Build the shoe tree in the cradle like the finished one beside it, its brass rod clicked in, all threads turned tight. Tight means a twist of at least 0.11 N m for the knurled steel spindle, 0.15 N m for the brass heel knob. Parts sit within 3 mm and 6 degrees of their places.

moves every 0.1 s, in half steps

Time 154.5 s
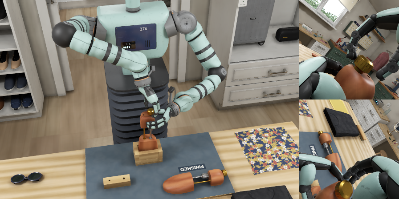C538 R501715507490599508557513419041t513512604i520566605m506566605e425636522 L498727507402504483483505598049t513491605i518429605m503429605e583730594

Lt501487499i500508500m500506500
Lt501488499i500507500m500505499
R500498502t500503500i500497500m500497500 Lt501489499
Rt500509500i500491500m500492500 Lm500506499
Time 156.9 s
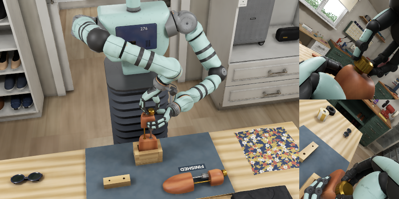C538 R502715506512599495401512507020t513524604i521556605m505558605e454643525 L498727508402504483483505598050t512492605i517429606m504429605e583729594

R497498504496602497500 Lt502484498i500510499m500507499
R497498504497600495500 Lt502483498
R497498504497600495500e473548481
R497498504499602496500t502518494i498489496m499490496 Lt502484498
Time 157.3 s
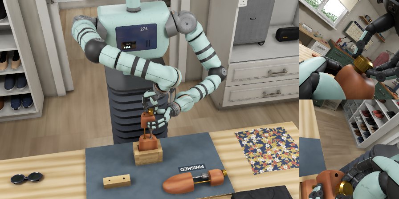C538 R502715506508599486428515568020t513524604i521556605m505558605e451653522 L498727508402504483483505598049t512492605i517430605m503429605e583730594

R497498504497602495500 Lt502485498i500509499
R498498502497602495500 Lt502486499i500508500
R498498502497602495500t501520493i498489497m500490497 Li500507500m500506500
R498498502497602495500t502522492i498487496m500489496 Lt502488499
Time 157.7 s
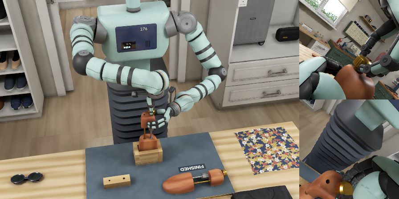C538 R502715506498598482498518598020t513524604i521556605m505557605e439664517 L498727508402504483483505598050t512492604i517429605m503429605e583730594

R498498502497600495500m500488496 Lm500506499
R498498502499586496500t502522492e443550498 Lt502487499
R498498502500566498500i497488496m500489496
R498498502500538498500t502521492 Lt502486499i500509500m500507499
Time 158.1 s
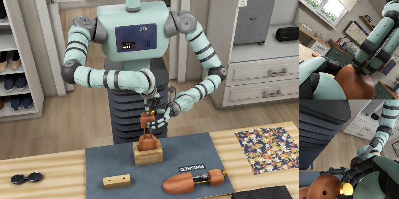C538 R501715506489598485559518579020t513524604i521555605m505557605e427673516 L498727508402504483483505598050t512491604i517429605m503429605e583729594

Li500510499
Rt502520493i498489497m500490497 Lt502485498
Lm500508499
Rt503525490i498487496m500488495 Lm500507499
Rt505535482i497481492m499482491 Lt503486499i500509500
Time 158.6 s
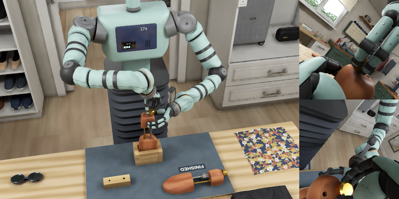C538 R501715506489598486563518576020t512524604i520555605m505557605e426674516 L498727508402504483483505598049t512491604i517429605m503429605e583729594

R498498502500506502500t505537481i497480492m499481491 Lt503488499i500508500
R500498502498534500500t505538480i497479492m499480491
R500496502496564497500
R497496504496576497500 Lt502487499
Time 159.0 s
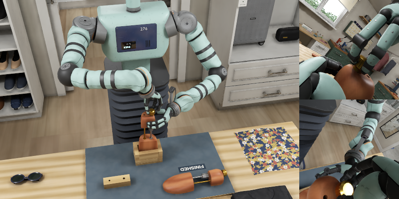C538 R502715506486598488580518557017t510524604i523553605m503556604e422677517 L498728508402504483483505598050t512491604i517429606m503429605e583729594

R496498501498578498500t508535483i494483493m502483493e466532508 Li500509499
R498496502499574496500t509532486i494486495m502484494
R499496504498566498500t510528488i494487495m502486495
R499498504498554498500t511525490i495488496m501487495
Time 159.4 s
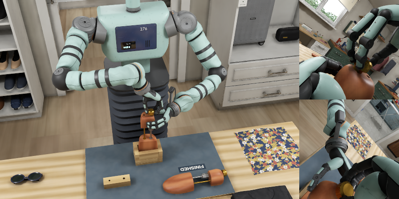C538 R501715507484599495598517506018t507524604i522553605m504557605e416683518 L498727507402504483483505599050t512491604i517429605m503429605e584729594

R498498502498542498500t512523492i496489496m501488495 Lt503488499i500508500
R498496502500524500500t513521493i497490497m500489496
Rt514520493 Lt503489499m500506499
R498498502t515521493 Lt502488499m500507499
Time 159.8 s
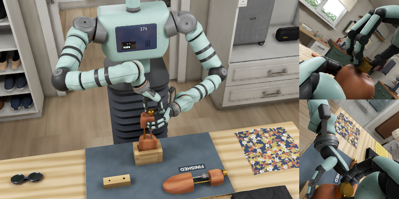C538 R502715507484599498598516487019t506523604i521554605m505557605e415684519 L498728507401504483484505599050t512491604i518429606m503429605e584729594

Rt515522492i497489496 Lt502487499i500509499
Rt511518495i497491497m500491497 Lt503486499
Rt502506499i499496499m500498500
Rt498500500i500499500m500501500 Lt503486499
Rt498499500i501500500m500502500
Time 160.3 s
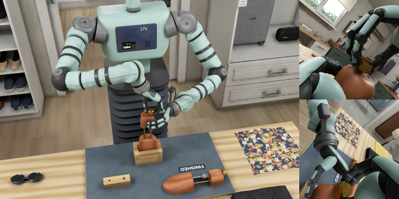C538 R502715507484599498598516487022t506522604i521555606m506557605e415683519 L498728508402504483483505599050t512492604i518429605m503429605e583729594

Rt500499500i500501500m500503500 Lt503488499i499507500m500506499
R497498504500502500500t501498500i500502500m500503500
Rt502494500i500507500m500506500 Lt503489499
Rt504490500i500512499m500509500 Lt503488499
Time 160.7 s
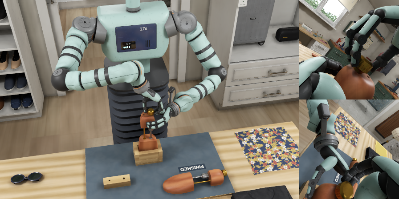C538 R501715507484599499598516486026t506520604i521557606m506560605e415684519 L498727508402504483483505598050t512492604i517429605m503429605e583730594

Rt505492500i499508499m500506500
Rt504496500m500502500
Rt503499500i499500500
hold
hold
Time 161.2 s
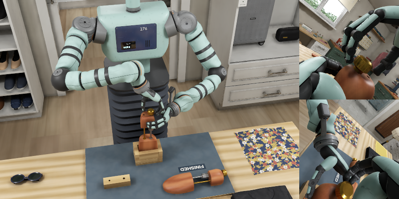C538 R501715507484599499598516486042t512512604i520566605m506567605e415684519 L498727508402504483483505598050t512492604i517429605m503429605e583730594

hold
R499470504 Lt502493500i500504500m500503500
R493442505 Lt500499500i500501500m500501500
R466440506 Lt500501500i500499500m500499500
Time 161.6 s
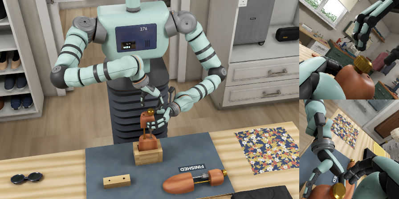C538 R501709507484599499598516486041t512512604i520566605m506567605e415680518 L498727507402504483483505598051t512492604i517429605m503429605e583730594

R434450506 Lt500502500i500498500m500498500
R409470506 Lt500502500i500497500m500498500
R395488505 L498498502500500500500t500503500i500497500m500497500
R391496505 L508498503t501508500i500492500m500492500
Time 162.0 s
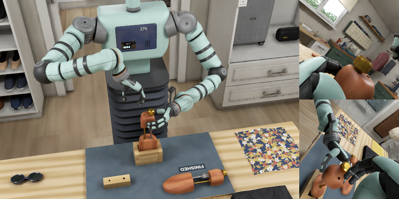C538 R480702508484599498598515486041t512512604i520566605m506567605e398677522 L498727508402504483483505598057t512495604i517425606m503426605e583729594

R396500503 L523496506t501512500i500489500m500489500
R418500503 L539496509i501492500
R442498504 L551496511t500505500
R471498503 L566496518t500501500
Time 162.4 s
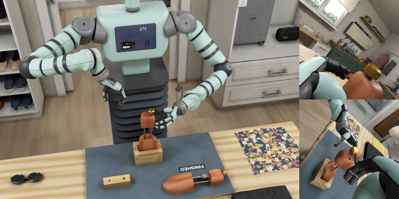C538 R463702508484599498598515486041t512512604i520566605m506567605e382677530 L507727509402504483483505598078t512506604i518416606m503416605e591724596

R493498503 L578494528
R502498502500500502500 L580494539
L575494544
L558494539
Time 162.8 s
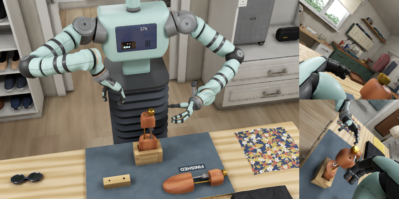C538 R463703508484599498598516486041t512512604i520566605m506567605e381676531 L523726516402504483483505598078t512506604i518416606m503416605e604711604

L537494531e523470529
L517496517
L503498507
hold
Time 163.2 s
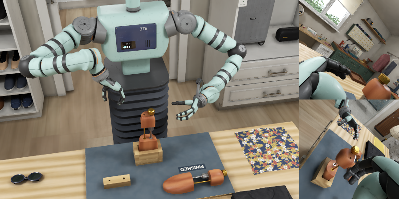C538 R463703508483599498598516486041t512512604i520566605m506567605e381676531 L528726521402504483483505598078t512506604i518416606m503416605e607707608

hold
hold
hold
R499496504
hold
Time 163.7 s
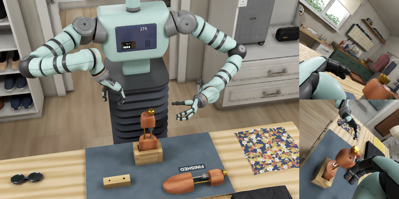C538 R463703508483599498598516486041t512512604i520566605m506567605e381676531 L528726520402504483483505598078t512506604i518416606m503416605e607707608

R500496502
hold
hold
R500498502
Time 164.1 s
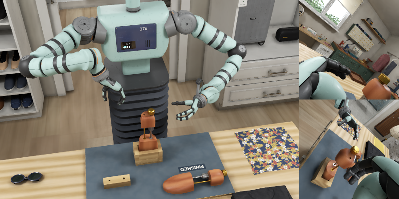C538 R463702508483599498598516486041t512512604i520566605m506567605e381676531 L528726520402504483483505598078t512506604i518416606m503416605e607707608

hold
hold
hold
hold
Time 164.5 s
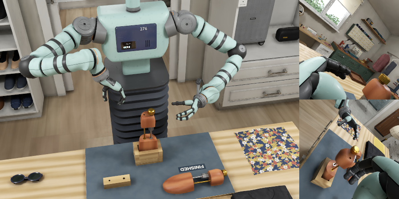C538 R464702508483599498598516486041t512512604i520566605m506567605e381676531 L528726520402504483483505598078t512506604i518416606m503416605e607707608

done
